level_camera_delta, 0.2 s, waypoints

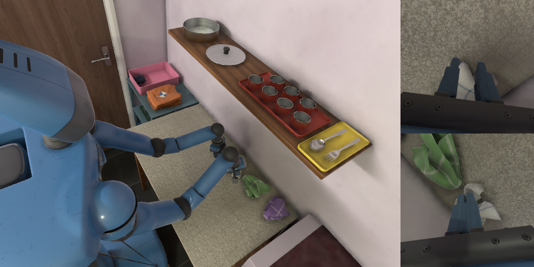R 266 1016 644, 33 93 18, -92 35 -14, 2. L 185 1088 809, 15 99 4, 51 -11 85, 28. Base. Camera 1147, 5 75 66, 100 -7 0

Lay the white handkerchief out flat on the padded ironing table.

R500500500501500500499 L515510490508533504500 B500499500
